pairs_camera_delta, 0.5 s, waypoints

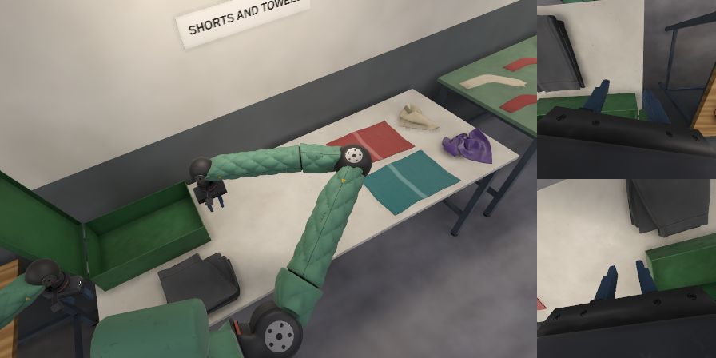R -204 106 1229, 11 66 74, -90 38 -20, 34. L -665 425 1114, 11 66 74, -98 20 -3, 58. Base. Camera 1317, -11 -66 -75

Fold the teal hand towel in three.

R: position x=+1 y=+0 z=+0 | L: position x=+1 y=+0 z=+0 | base forward=+0 left=-110 turn_left=-2.0
